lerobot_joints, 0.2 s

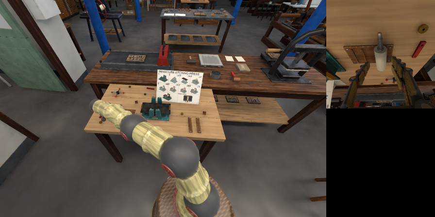R joints -21 32 64 20 -35 49 74, 843 179 92, 46 -29 -84, 54 84 0, 66. Torso joints 276. Base. Head -29 48. Camera 49 157 905, 58 -32 -75, -48 -88 1
{"j1.pos": -20.7, "j2.pos": 32.0, "j3.pos": 64.0, "j4.pos": 19.7, "j5.pos": -35.5, "j6.pos": 48.8, "j7.pos": 73.7, "grip.pos": 50, "t1.pos": 276.0, "forward.pos": 0.0, "left.pos": 0.0, "turn_left.pos": 0.0, "pan.pos": -28.7, "tilt.pos": 48.3}

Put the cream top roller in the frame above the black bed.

{"j1.pos": -19.7, "j2.pos": 36.9, "j3.pos": 61.3, "j4.pos": 18.0, "j5.pos": -35.4, "j6.pos": 47.9, "j7.pos": 72.9, "grip.pos": 50, "t1.pos": 275.9, "forward.pos": 0.0, "left.pos": 0.0, "turn_left.pos": 0.0, "pan.pos": -28.6, "tilt.pos": 48.3}
